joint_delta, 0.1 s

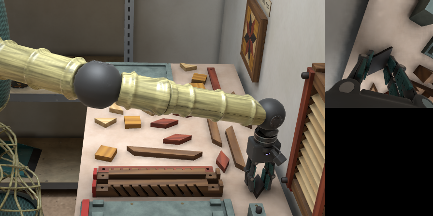R joints 99 45 59 59 109 72 -83, 921 -520 26, 0 0 -100, -100 -6 0, 38. Torso joints 584. Base. Camera 407 -1704 1005, 16 85 -51, 99 -16 4

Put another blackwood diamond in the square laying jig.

R503500500500500503500496 B500500500
